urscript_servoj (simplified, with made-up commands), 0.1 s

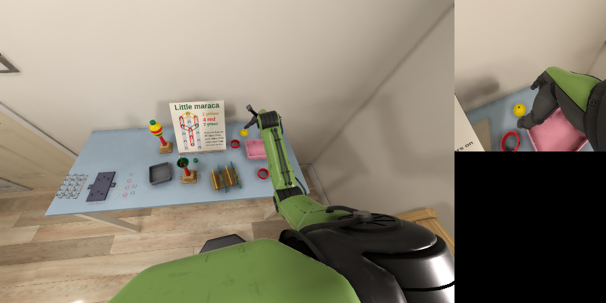R joints 23 13 95 -71 64, 648 -254 169, 43 34 -83, 62 -79 0, 53, tips 15 1 124, 15 93 127, 6 43 74, -10 40 66. Torso joints 749. Base. Head -12 55. Camera 121 -14 713, 56 -12 -82, -21 -98 0
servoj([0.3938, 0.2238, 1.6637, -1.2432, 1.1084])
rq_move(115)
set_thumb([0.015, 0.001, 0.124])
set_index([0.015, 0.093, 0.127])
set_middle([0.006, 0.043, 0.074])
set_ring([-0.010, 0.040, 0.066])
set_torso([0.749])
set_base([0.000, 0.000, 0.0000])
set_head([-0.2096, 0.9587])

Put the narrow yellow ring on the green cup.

servoj([0.3262, 0.3116, 1.6281, -1.1434, 1.2626])
rq_move(130)
set_thumb([0.015, 0.005, 0.124])
set_index([0.015, 0.091, 0.126])
